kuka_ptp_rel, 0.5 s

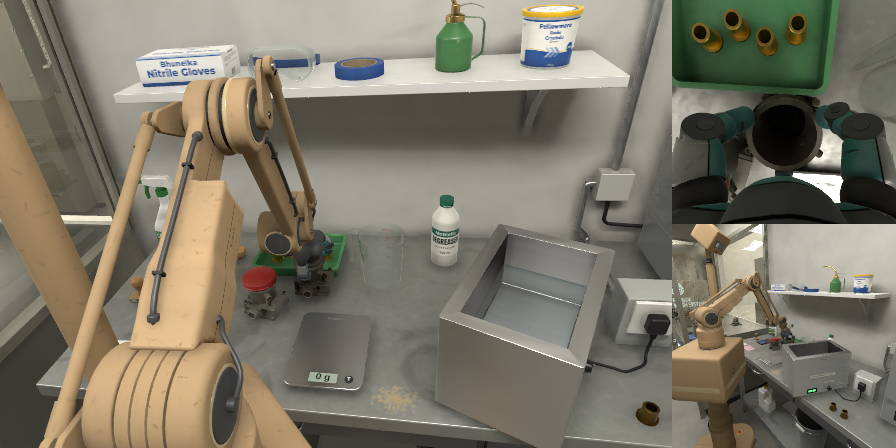R joints -48 58 150 0 67 120, 469 497 1005, 25 30 -92, 34 -92 -20, 69, tips 0 -44 119, 40 23 119, -38 22 119. Torso joints 310. Camera 20 -357 1682, 46 72 -52, 81 -58 -8

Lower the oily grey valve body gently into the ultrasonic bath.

PTP_REL {A1 2.52, A2 -14.66, A3 -8.14, A4 0.08, A5 0.04, A6 -1.11}
GRIP(53.6)
